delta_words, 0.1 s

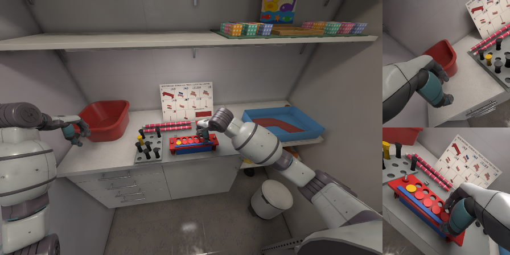R 69 565 529, 0 100 0, -33 0 94, 42, tips 21 26 153, 30 88 154, 6 88 154. L -534 459 429, 0 100 -1, 13 -1 -99, 43, tips 21 -26 153, 30 -89 155, 6 -90 154. Base. Head -8 42. Camera 1551, 0 67 74, 100 0 0

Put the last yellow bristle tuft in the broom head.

R right 0 tipaway 0 close 1t500502500i500500500m500500500 L right 0 close 1t500500500i500500500m500500500 B500500500
